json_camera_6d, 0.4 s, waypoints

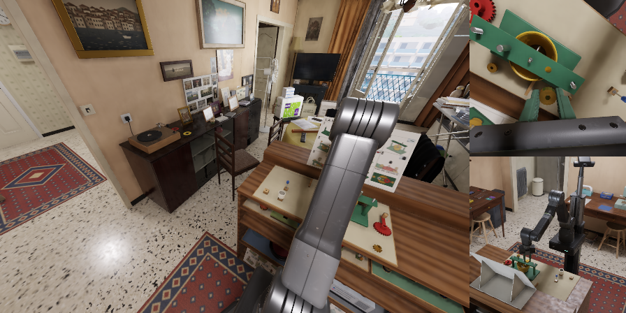R 502 103 767, 0 82 57, -100 3 -4, 27. Base. Camera 687, 0 -82 -57
{"arm": {"position": [0.502, 0.103, 0.767], "rotation": [0.048, 0.572, -0.819, -0.999, 0.030, -0.038], "gripper": 0.027}, "base": [0.000, 0.000, 0.000]}

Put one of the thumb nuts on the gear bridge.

{"arm": {"position": [0.450, 0.095, 0.774], "rotation": [0.180, 0.562, -0.808, -0.984, 0.100, -0.149], "gripper": 0.018}, "base": [0.000, 0.000, 0.000]}
